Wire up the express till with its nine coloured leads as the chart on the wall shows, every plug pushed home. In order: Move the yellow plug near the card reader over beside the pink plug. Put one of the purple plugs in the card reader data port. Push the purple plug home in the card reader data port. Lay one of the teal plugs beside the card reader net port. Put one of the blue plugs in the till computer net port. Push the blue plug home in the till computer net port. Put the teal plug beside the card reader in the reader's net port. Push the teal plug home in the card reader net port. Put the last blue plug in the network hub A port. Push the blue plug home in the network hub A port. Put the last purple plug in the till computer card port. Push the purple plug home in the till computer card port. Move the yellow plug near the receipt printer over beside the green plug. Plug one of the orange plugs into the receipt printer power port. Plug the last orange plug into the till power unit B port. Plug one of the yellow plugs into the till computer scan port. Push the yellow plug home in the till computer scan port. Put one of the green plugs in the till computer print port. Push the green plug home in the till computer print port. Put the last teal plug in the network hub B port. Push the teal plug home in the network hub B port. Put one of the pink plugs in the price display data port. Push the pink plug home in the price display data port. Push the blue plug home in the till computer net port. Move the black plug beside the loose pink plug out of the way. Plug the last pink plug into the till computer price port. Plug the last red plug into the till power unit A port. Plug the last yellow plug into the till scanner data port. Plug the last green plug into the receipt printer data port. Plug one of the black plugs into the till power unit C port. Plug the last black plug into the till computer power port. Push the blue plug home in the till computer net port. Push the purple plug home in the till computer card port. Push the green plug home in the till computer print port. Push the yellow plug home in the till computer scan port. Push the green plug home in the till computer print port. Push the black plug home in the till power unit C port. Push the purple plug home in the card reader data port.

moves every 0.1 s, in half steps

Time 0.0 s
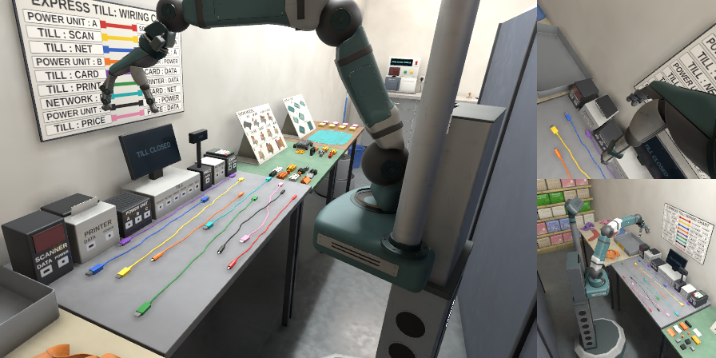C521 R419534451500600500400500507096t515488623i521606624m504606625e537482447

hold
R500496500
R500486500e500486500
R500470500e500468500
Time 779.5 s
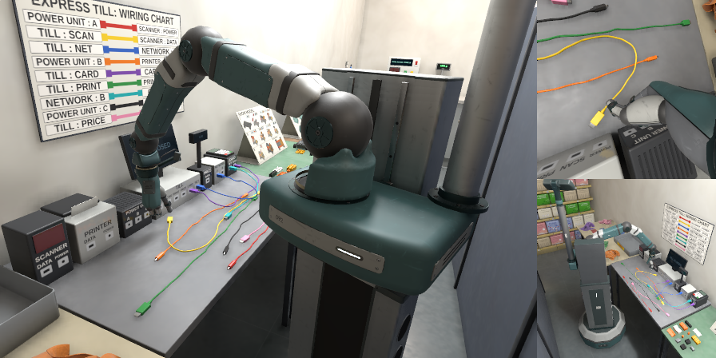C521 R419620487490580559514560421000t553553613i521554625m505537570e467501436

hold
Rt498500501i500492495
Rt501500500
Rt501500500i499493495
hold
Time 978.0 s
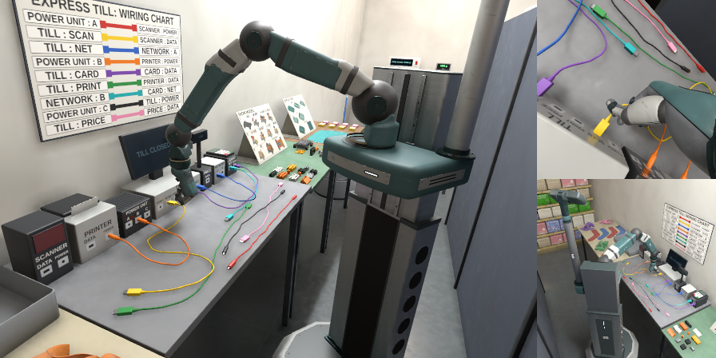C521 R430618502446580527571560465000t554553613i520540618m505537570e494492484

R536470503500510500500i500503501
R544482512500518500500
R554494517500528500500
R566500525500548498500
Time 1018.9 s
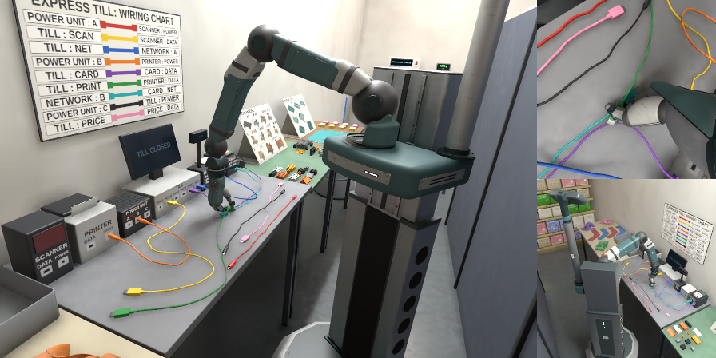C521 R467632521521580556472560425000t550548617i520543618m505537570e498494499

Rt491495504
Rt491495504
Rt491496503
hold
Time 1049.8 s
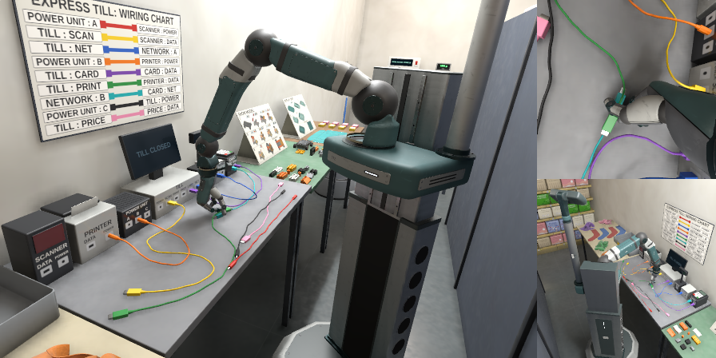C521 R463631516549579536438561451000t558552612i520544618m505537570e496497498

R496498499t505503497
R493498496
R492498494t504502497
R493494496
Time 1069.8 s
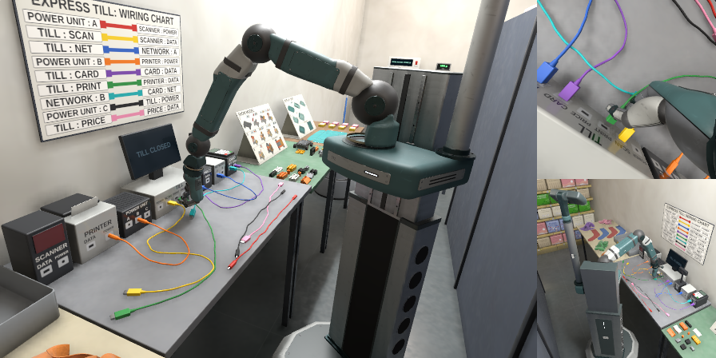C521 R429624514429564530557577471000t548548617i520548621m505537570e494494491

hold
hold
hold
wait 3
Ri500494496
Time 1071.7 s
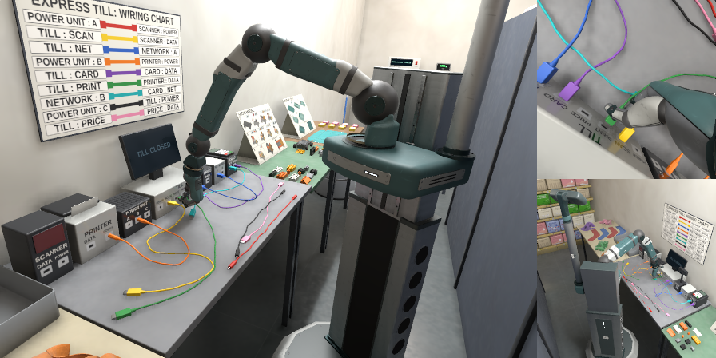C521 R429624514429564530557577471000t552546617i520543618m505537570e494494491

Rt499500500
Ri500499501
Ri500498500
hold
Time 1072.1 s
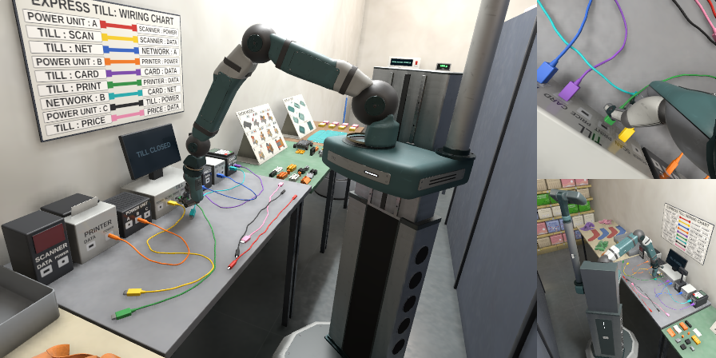C521 R429624514429564530557577471000t552546616i520543620m505537570e494494491

hold
hold
R502502500
R504504499
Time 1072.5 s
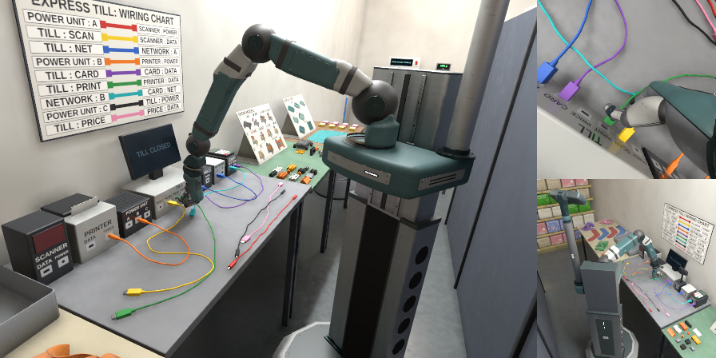C521 R430625514429564530557577471000t552546616i520543620m505537570e494494491

hold
hold
hold
R498502499501500504500
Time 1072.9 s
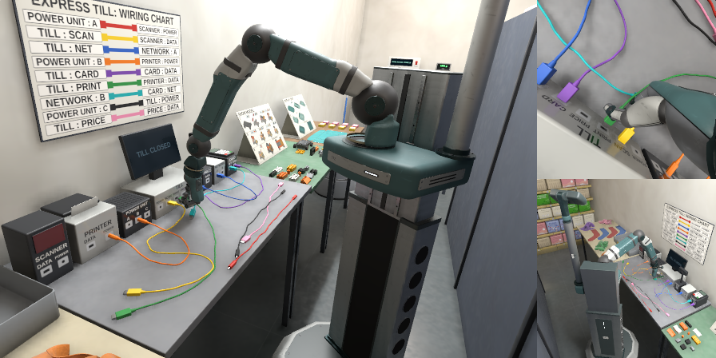C521 R430625514429563530556577471000t552546616i520543620m505537570e494494491

R495502497501500506500
R493502498
R494500500500500502500
R496500501
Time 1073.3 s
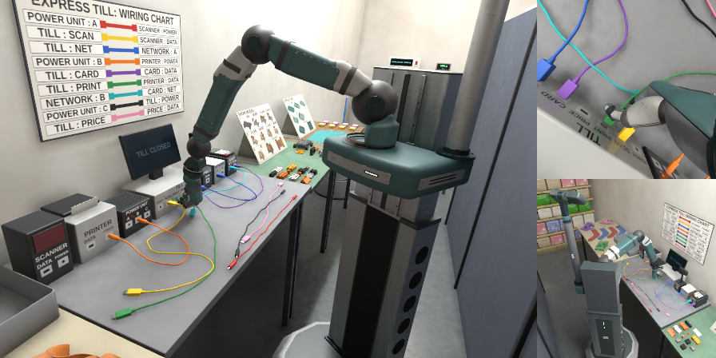C521 R429625513427561530554579471000t552546616i520543620m505537570e494495490

R498500500
R498500500
R498500500
R498500500
hold
R499500502
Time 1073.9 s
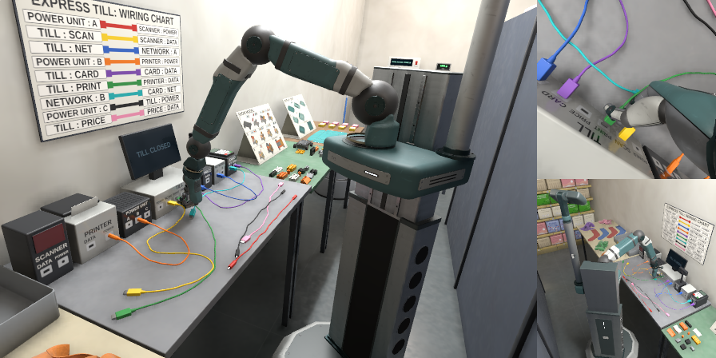C521 R428625513427561530554579471000t552546616i520543620m505537570e494495490

hold
hold
R496498501
hold
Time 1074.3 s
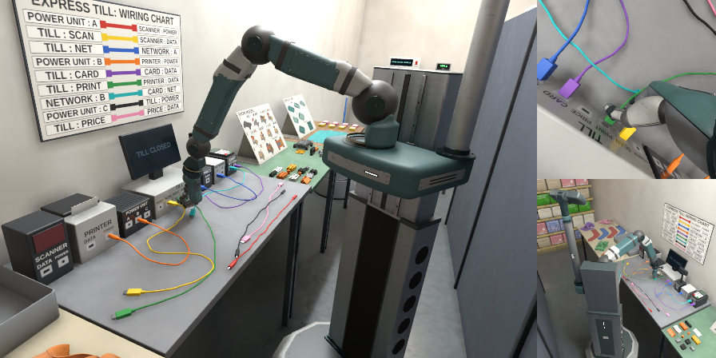C521 R428625514427561530554579471000t552546616i520543620m505537570e494495490

R498500500
R498502500
hold
hold
hold
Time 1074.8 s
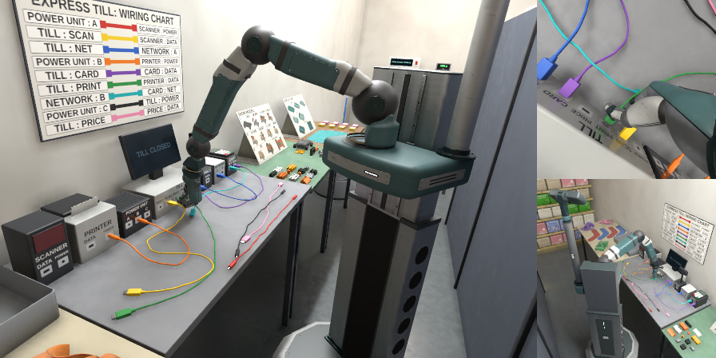C521 R428625514427561530554579471000t552546616i520543620m505537570e494495490

Ri500503501
Ri501504501
Ri501505501
hold
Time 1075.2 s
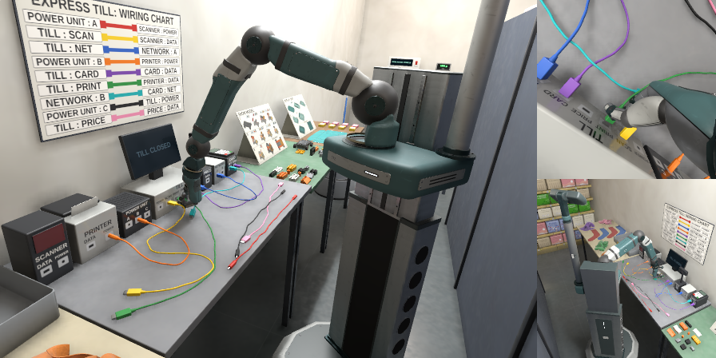C521 R428625514427561530554579471000t552547616i521547620m505537570e494495490

Ri500500499
Ri499497499
Rt492500502i499495499
Ri499495499
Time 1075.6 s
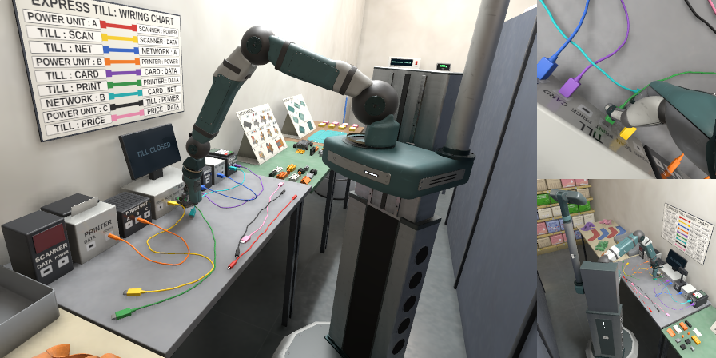C521 R428625514427561530554579471000t550546617i520545620m505537570e494495490

Ri500495499
Ri500495499
Ri500495498
Ri500495497
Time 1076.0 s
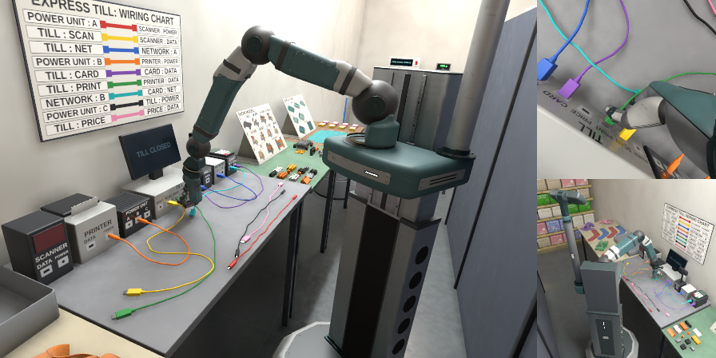C521 R428625514427561530554579471000t549545617i519543621m505537570e494495491

Ri501499498
hold
hold
hold
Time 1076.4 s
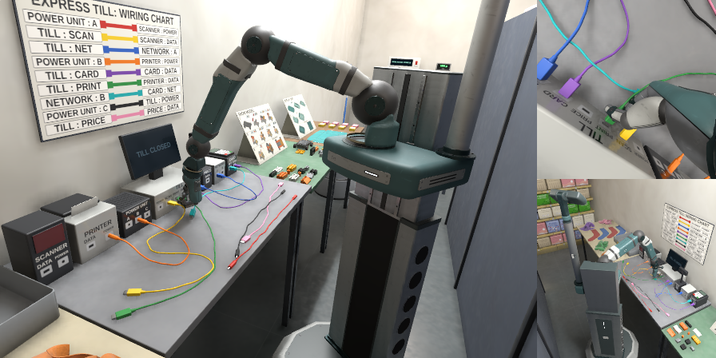C521 R428625514427561531554579471000t550545617i521545620m505537570e494495490

R498500499
hold
R498500499
hold
R496500501
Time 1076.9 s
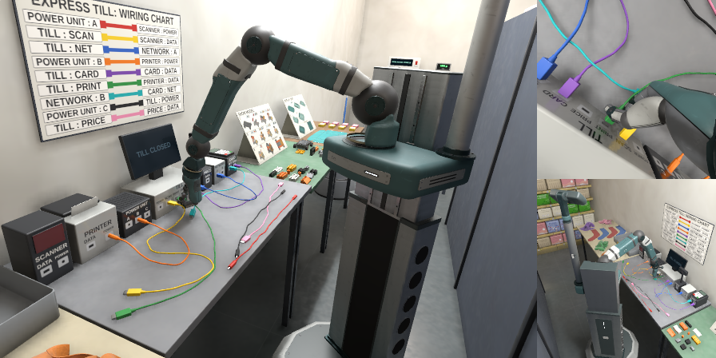C521 R428625514427561531554579471000t550545617i521544620m505537570e494495490

R497500503
hold
hold
hold
R494500500
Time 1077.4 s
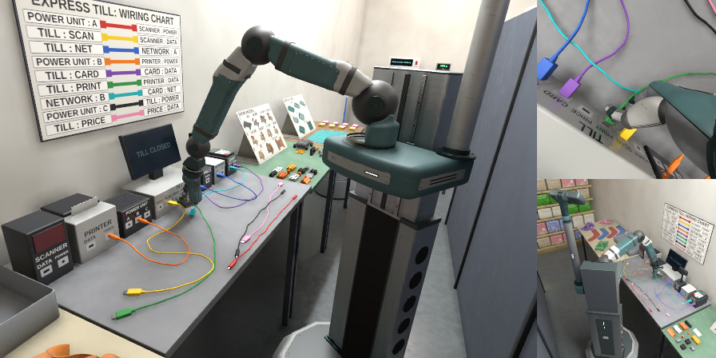C521 R428625514427561531554579471000t550545617i521545620m505537570e494495491

hold
hold
R494500501
R495500503
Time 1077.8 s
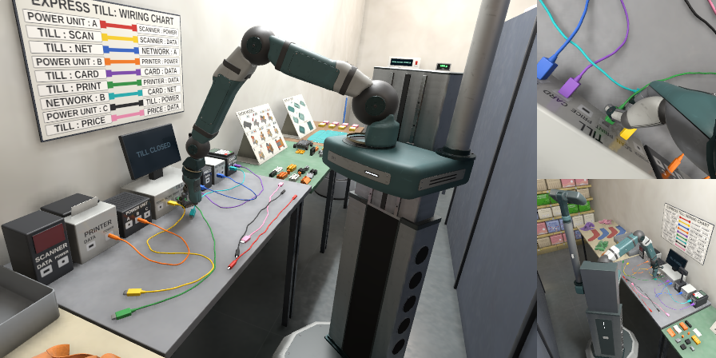C521 R428625514427561531554579471000t550545617i521545620m505537570e494495490

hold
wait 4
Ri499499500
R496498501i499498500
Ri499497500
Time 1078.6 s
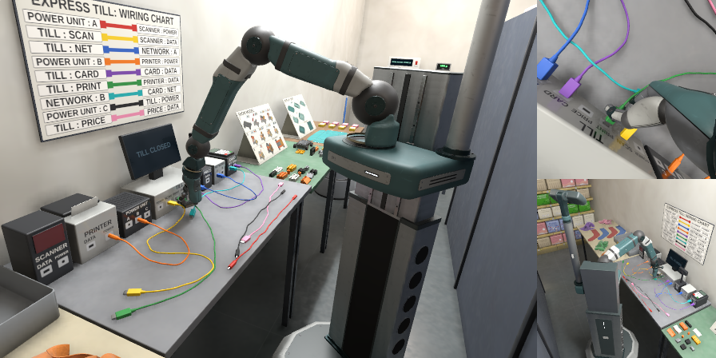C521 R428625514427561531554579471000t549546617i520545621m505537570e494495491

Ri499496499
Ri500495498
Ri500494496
Ri501504500
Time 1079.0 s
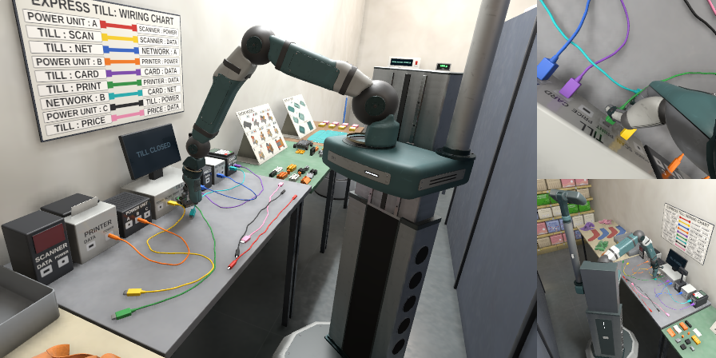C521 R428625514427561531554579471000t549545617i519544621m505537570e494495491

Ri502506501
Ri501506501
Ri502505500
Ri502501499
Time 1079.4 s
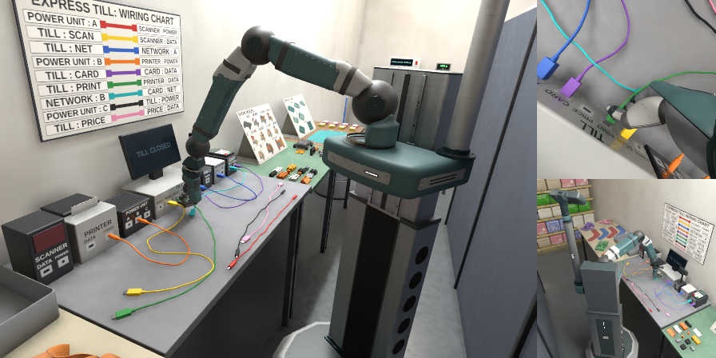C521 R428625514427561531554579471000t549547616i520549621m505537570e494495491

Ri501497498
hold
hold
hold
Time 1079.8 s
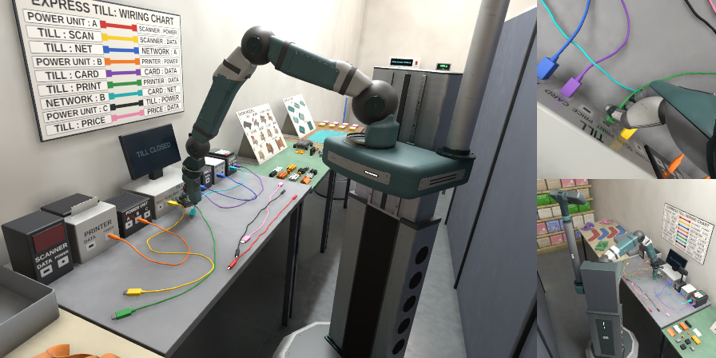C521 R428625514427561531554579471000t550546617i522549620m505537570e494495491

hold
R502500500i498493499
R504500499i498490499
R506500499i498488497
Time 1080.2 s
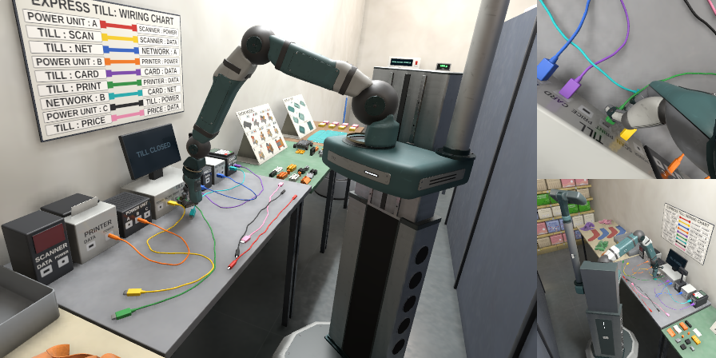C521 R428625514427561531554579471000t549545617i520546621m505537570e494495491

R506500499i500488496
Ri500491494
Ri499498497
hold
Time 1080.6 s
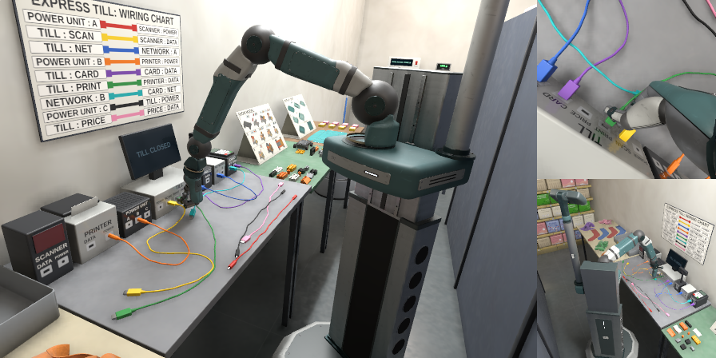C521 R429625514427561530554579471000t549544618i519540618m505537570e494495491

hold
Ri501504501
Ri501506501
Ri502508501
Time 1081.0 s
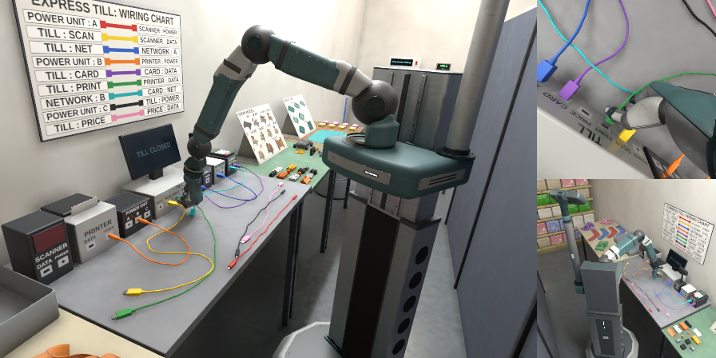C521 R429625514427561530554579471000t549544618i521547620m505537570e494495491

Ri501506501
Ri501503500
Ri499497500
Ri499492499
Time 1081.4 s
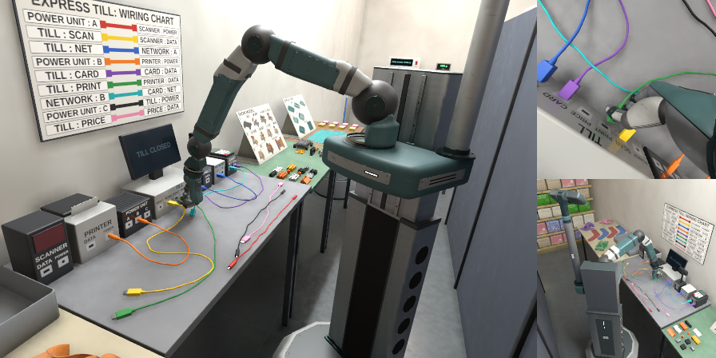C521 R429625514427561530554579471000t549545617i521549620m505537570e494495491

hold
hold
hold
R502500500
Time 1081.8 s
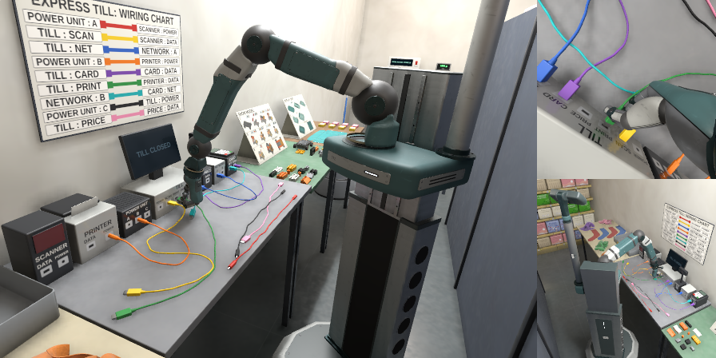C521 R429625514427561530554579471000t549543618i521545620m505537570e494495491

R504498499
R505496497
hold
hold
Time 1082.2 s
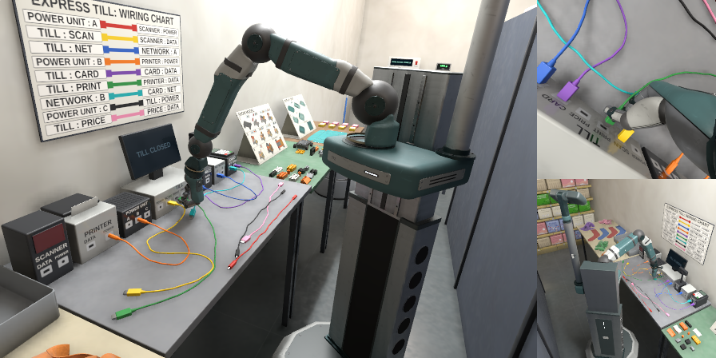C521 R430625513427561530554579471000t549543618i521545620m505537570e494494490

hold
Ri500498496
Ri500500497
Ri499501497
Ri499498496
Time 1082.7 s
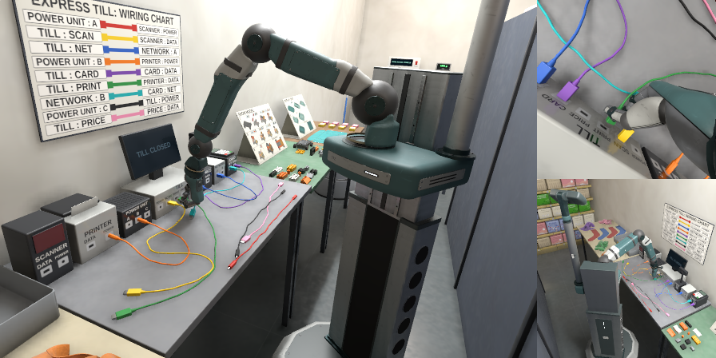C521 R430625513427561530554579471000t549544618i521546618m505537570e494494490

Ri499495496
Ri500493497
hold
hold
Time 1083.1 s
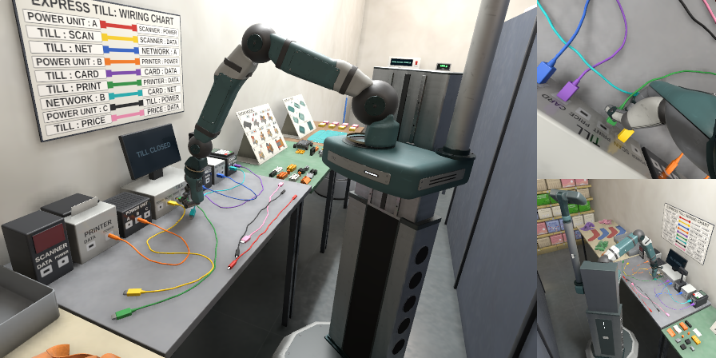C521 R430625513427561530554579471000t549545617i520543616m505537570e494494490

hold
hold
hold
R498500500499504496500
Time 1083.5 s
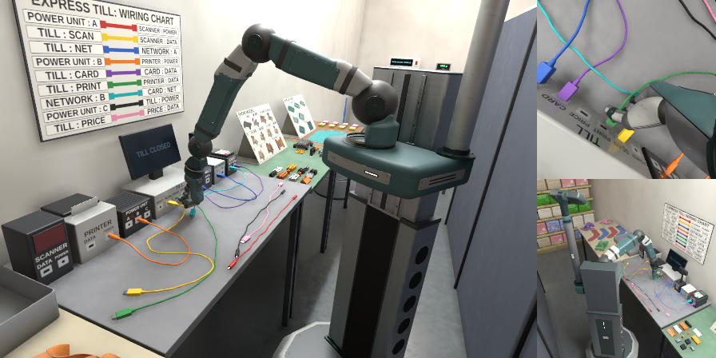C521 R430625513427561530554579471000t550544617i520541616m505537570e494494490

R498500500496508493500
R496500501496508493500
R496502501496508493500
R496502501496510491500
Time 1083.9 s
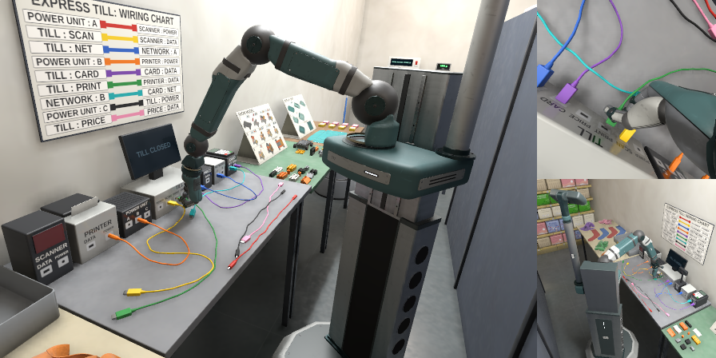C521 R429625514432566533556575466000t550544617i520541616m505537570e494495490

R496502501496508493500
R495500503499504496500
R495500503500502498500
R495500503
